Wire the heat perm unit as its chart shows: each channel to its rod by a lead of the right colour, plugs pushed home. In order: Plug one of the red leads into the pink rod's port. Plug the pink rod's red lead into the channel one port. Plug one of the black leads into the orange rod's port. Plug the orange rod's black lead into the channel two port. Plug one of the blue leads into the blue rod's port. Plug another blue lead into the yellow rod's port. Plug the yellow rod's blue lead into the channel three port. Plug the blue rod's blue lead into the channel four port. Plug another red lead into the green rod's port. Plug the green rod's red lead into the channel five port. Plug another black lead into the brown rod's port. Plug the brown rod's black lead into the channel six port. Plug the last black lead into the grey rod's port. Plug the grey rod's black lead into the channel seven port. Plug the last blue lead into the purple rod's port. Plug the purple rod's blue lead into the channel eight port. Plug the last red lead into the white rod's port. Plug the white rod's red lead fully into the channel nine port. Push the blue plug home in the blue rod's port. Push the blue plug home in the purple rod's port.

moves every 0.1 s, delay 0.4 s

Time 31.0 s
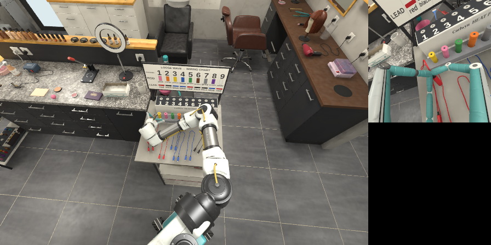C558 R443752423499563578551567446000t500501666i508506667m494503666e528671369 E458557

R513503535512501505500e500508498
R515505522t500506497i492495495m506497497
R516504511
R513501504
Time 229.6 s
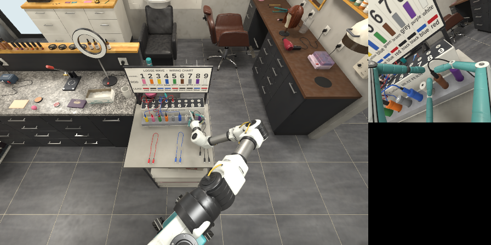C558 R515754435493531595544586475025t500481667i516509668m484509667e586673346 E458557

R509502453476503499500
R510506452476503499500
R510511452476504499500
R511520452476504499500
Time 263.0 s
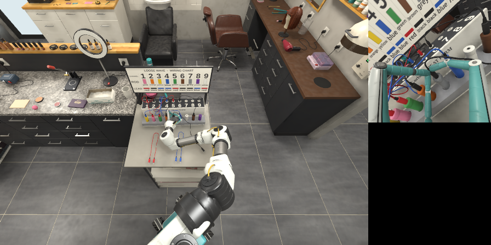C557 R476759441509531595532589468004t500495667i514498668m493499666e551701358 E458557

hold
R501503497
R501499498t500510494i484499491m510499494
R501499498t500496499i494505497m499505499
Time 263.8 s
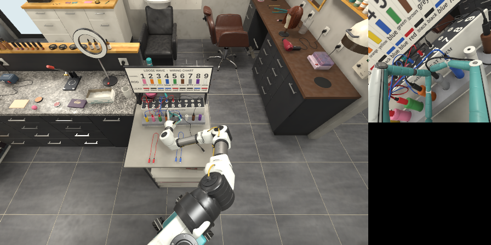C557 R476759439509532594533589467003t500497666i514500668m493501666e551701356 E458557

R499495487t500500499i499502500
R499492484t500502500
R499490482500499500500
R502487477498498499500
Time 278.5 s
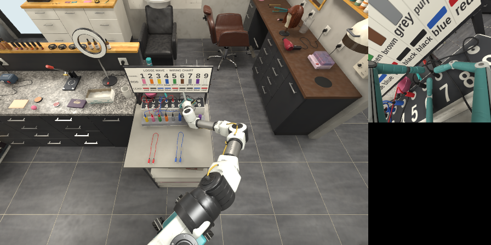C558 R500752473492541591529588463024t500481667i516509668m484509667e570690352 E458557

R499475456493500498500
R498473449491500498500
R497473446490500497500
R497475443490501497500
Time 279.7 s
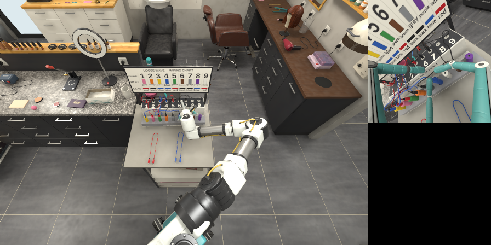C558 R499737429495561579534576444024t500481667i516509668m484509667e587670347 E458557

R494527444490500498500e495510501
R493530446490500497500e492513503
R493533448489500497500e492516502
R492536451488500497500e489520502
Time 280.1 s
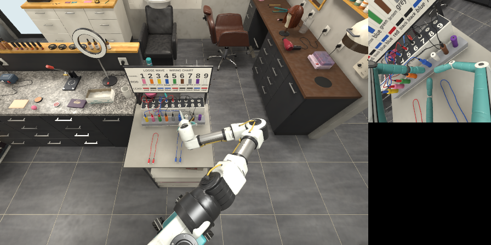C558 R497745409496569572536569437024t500481667i516509668m484509667e587671347 E458557

R491539454487500497500
R491542456486500497500
R490543458486500497500
R491540461486500497500
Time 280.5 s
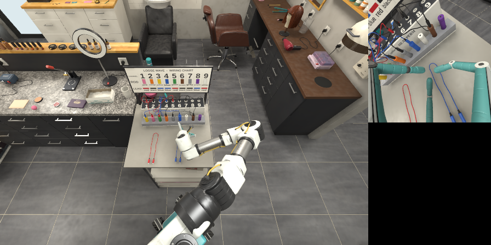C558 R495757391498577564538559429024t500481667i516509668m484509667e584677348 E458557

R492535466488500497500
R495523477492500498500
hold
hold
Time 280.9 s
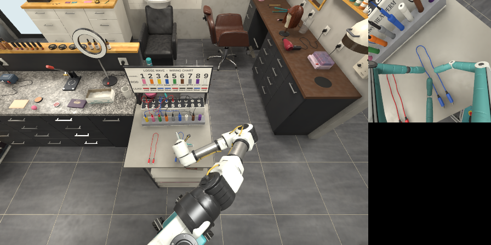C558 R493772375501586551539546420024t500481667i516509668m484509667e579686348 E458557

hold
hold
hold
hold
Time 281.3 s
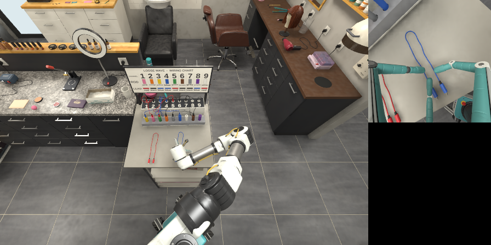C558 R491780367503590543540538417024t500481667i516509668m484509667e576692348 E458557

R500499499
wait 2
R499505494493498501500
R498511489486497502500
R497516485480496503500
R497517483478496503500
R497517483478496503500
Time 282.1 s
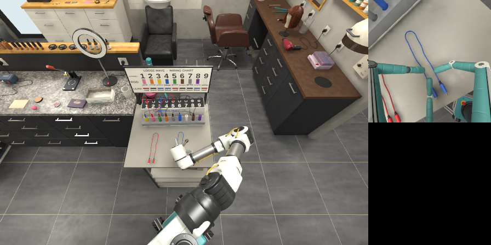C557 R491780368503591542540538417024t500481667i516509668m484509667e576692348 E458557

R497516484479497503500
R498517486482497503500
R498517490486498503500t500503500i498498500m502499500
R499516493491498502500t500505500i496497500m504498500
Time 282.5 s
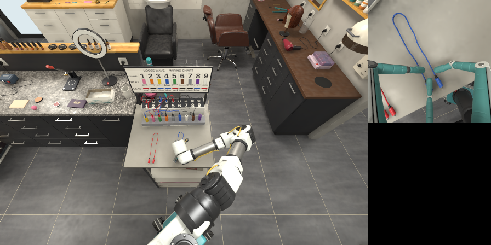C558 R490786362499598521544519412024t500481667i516509668m484509667e577688349 E458557

R499513495495499501500t500505500i496497500m504498500
R500508497t500505500i495498500m504498500
R500504497499500499500t500505500i495498500m504498500
R500501498501500498500t500505500i499500500m499500500
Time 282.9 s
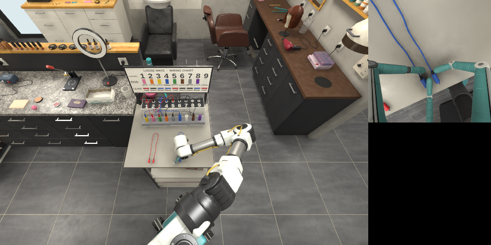C558 R489793356495600501546503411021t500483667i515508668m485508667e577687349 E458557

R500501498501500497500t500505500i501501500m499501500
R500501498502500497500t500505501
R500501498502500497500t500504501
R501500498t500504501
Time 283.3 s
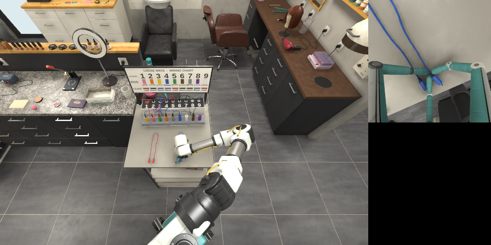C557 R489795356495600498547500412010t500490667i510506668m489506668e577688349 E458557

R501501498501500498500t500504501
Rt500504501
Rt500501500i498498499m503498499
Rt500502498i494495497m506496497
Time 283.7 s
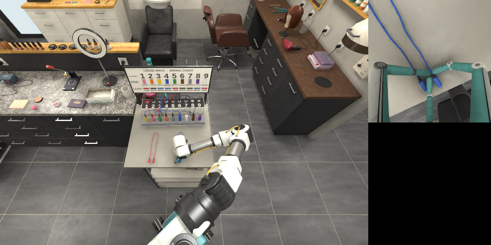C557 R489796356499600500547500412008t500496667i511507668m488507668e575689350 E458557

Rt500505496i491494495m508495495
hold
Ri493495496m505497497
hold
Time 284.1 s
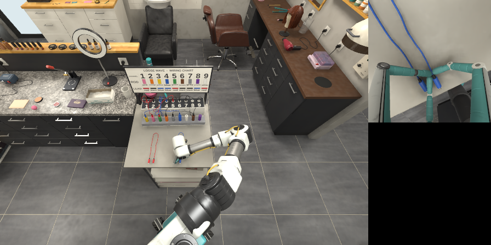C557 R489796356500600500547500412005t500499667i511507668m490506667e575690350 E458557

hold
hold
hold
hold
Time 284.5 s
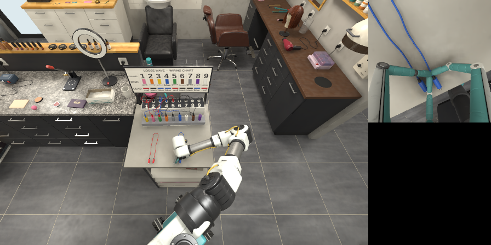C557 R489796356500600500547500412000t500500666i508506666m492504665e574690350 E458557

hold
R500487499t500508495i490493494m509495495
R502476502501500500500t500512492i485490490m513493492
R506466513506500501500t500510494i487491492m511494494
R513464523510499501500t500510494
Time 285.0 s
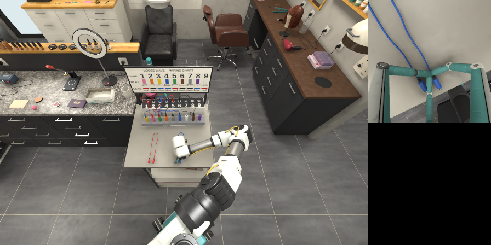C557 R489796356500600500547500412000t500500666i508506666m492504665e574690350 E458557

R519465534514499500500m511493493
R522466541517499500500i487491492m512493493
R523467544518499500500t500510494
R523468545519498501500
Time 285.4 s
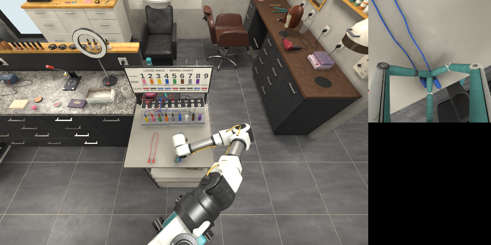C558 R490790357500600502547502412000t500501665i507506666m493504665e576687350 E458557

R524468545519498501500t500511493m513492492
R524468545520498501500i486490491
R523468545520499501500t500512493
R523469545521499501500
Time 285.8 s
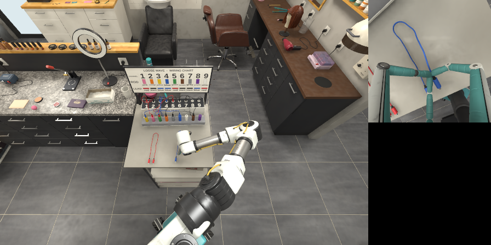C558 R497779371499598520548518414000t500501665i507506666m493504665e583677349 E458557

R523471544522499500500
R522474543523498500500t500512492m514492491
R520477541523498500500
R519480540523498500500
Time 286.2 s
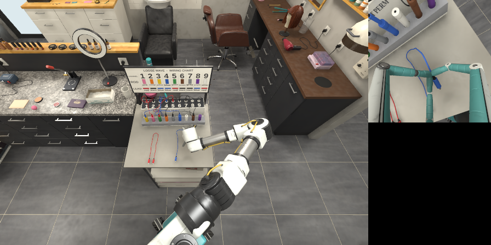C558 R505768389497591541549537421000t500501665i507506666m493504665e590667345 E458557

R518481538523499500500
R518483537523499500500
R518483538523499500500
R517485539523498500500
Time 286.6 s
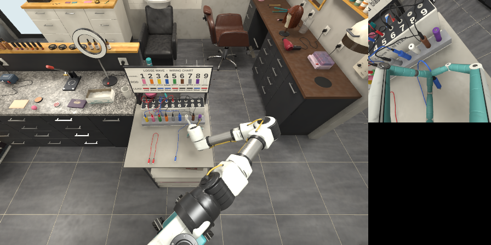C558 R512758406496577563550556434000t500501665i507506666m493504665e594660342 E458557

R514488542522498500500
R511493545521499501500
R509498543517499501500
R509503536513500500500
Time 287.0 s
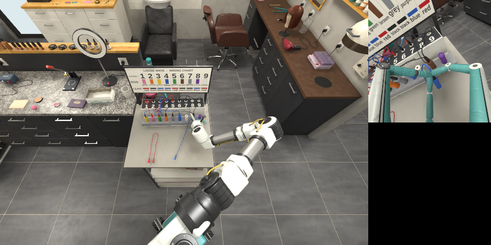C558 R519751421495558581551571452000t500501665i507506666m493504665e595659341 E458557

R512504524t500510494i488490492m512493493
R514504513t500506497i492493496m507495497
R512502505t500505498i494494497m505497498
hold
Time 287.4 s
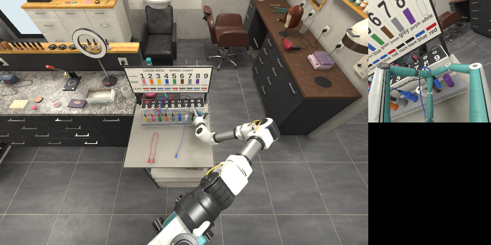C558 R523747437494537593551581471000t500501665i507506666m493504665e593664343 E458557

Rm506496497
hold
hold
hold
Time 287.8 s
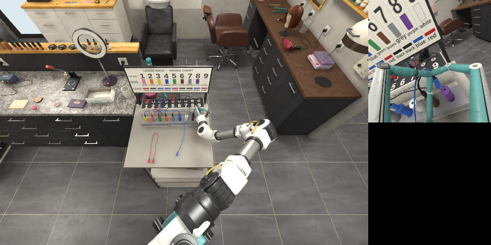C558 R527748444494531595552582476000t500501666i507506667m493504666e592667343 E458557

hold
R499497497
hold
hold
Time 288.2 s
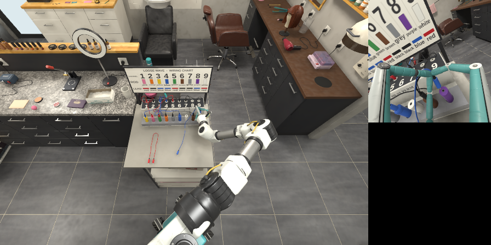C558 R528749444494531595552582476000t500501666i507506667m493504666e592667343 E458557

hold
hold
R501500498
R503502498
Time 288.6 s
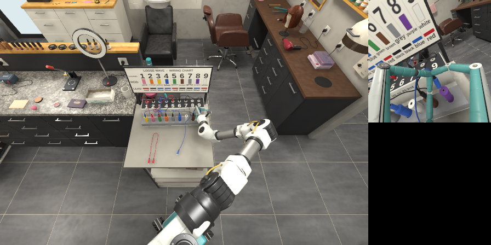C558 R527748444494531595552582476000t500501666i507506667m493504666e592667343 E458557

R504504497
R504504497
R502504498
R500504500
R499505501
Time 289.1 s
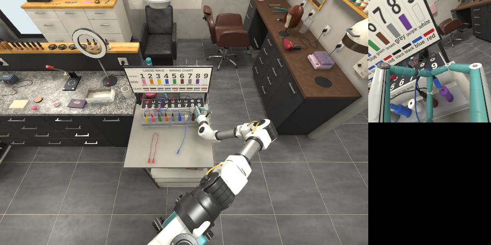C558 R528749444494531595552582476000t500501666i507506667m493504666e592667343 E458557

R498506502
R498506502
R498506501
R498503499
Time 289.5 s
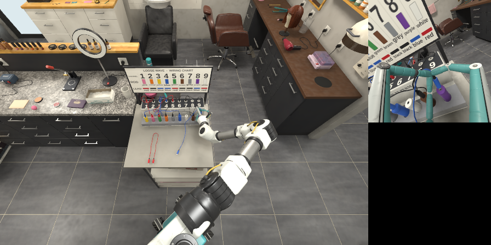C558 R529751444494531595552582476000t500501666i507506667m493504666e592667343 E458557

R499502496
R499500493t500508495i491493494m508496495
R499500492t500509494i490493493m509495494
R499499491t500510493i488492492m511494493
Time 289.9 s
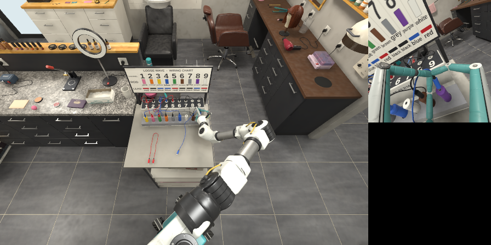C558 R528753445494531595552582476000t500500667i507506667m493504666e591670343 E458557

R499500492t500512492i487491491m512493492
R499500491t500513492i485490490m514492491
R499502492t500513491i485490489
R499505493m514491490
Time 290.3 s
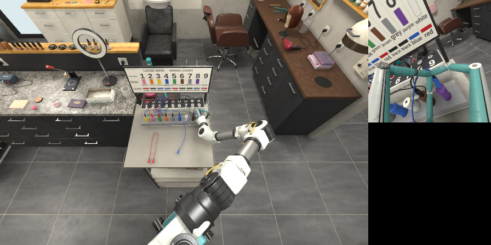C558 R528753444494531595552582476000t500500666i507506667m493504666e591670343 E458557

R500509496
R500513497
R500515498i485490490
R500516497
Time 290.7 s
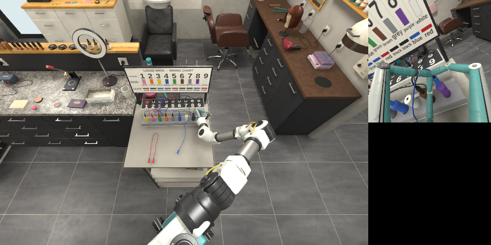C557 R528753442494531595552582476000t500501666i507505667m493504666e591670343 E458557

R500514497
R500511496
hold
R500507497
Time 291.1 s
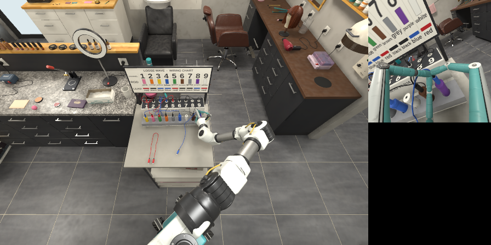C557 R528755442494531595552582476000t500500666i507503666m494503666e591671344 E458557

R500504498
R500500499m514493491
R500497500
R500497500
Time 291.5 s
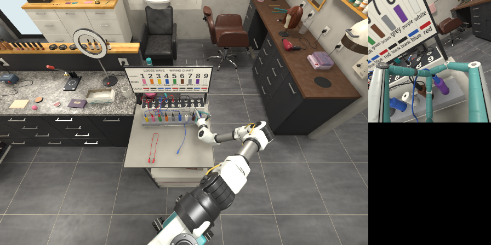C557 R528756442494531595552582476000t500499666i508501666m494502666e591672345 E458557

hold
hold
R500498498
Rt500511493i485496492m512493492
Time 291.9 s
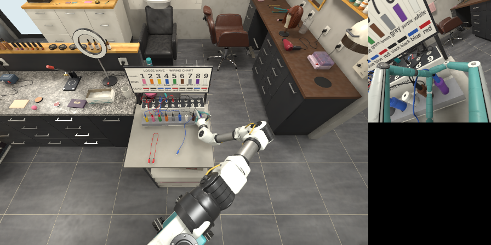C557 R528756442494532595552582476000t500500666i509500666m494504666e591671344 E458557

Rt500507496i490499496m507496496
Rt500505497i492500497m505497497
Rt500499499i495501499m502498499
R501500499t500489500i502505500m496502500
Rt500482501i506507501m492505501
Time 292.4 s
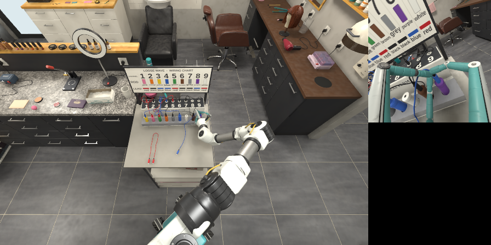C558 R528756441494531595552582476000t500501666i509501666m493504666e591671343 E458557

R500500498t500483502i507508501
R500498496t500488502i505505501m494504502
R500497493t500493501i502502500
R500496489
R500495486i499499500
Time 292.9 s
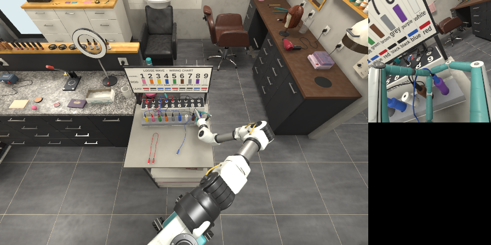C558 R528756441494531595552582476011t500490666i512505667m489506666e591671343 E458557

R500492484m501500499
R500489482t500501500
R496487476498501501500
R492486470495502502500t500501501
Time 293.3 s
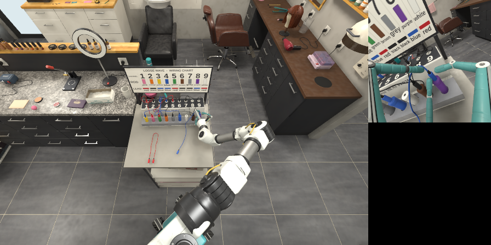C558 R528756440494531595552582476028t500478667i517510667m483509668e591671343 E458557

R483489464489505503500t500500501
R475491461484507504500
R468493458481509505500
R467498458479509505500t500501499
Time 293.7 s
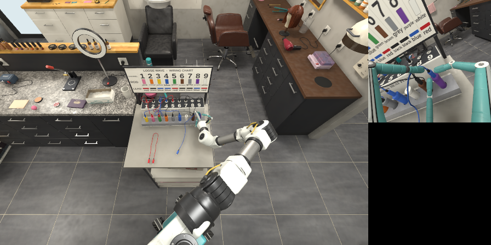C558 R528754434494532595551582475025t500480667i516509667m484509667e592668342 E458557

R467502460479509504500
R467504460478510504500
R466509459478510504500e483520511
R465515459479511504500e479525513
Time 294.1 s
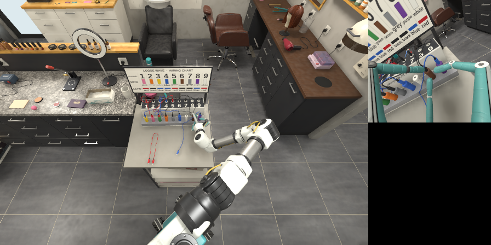C558 R521752422499546589545579459025t500480668i516509667m484510667e593665342 E458557

R464524460480511503500e473530515
R464532461481511502500e468537514
R465537463482510501500e466540511
R466540466483510501500
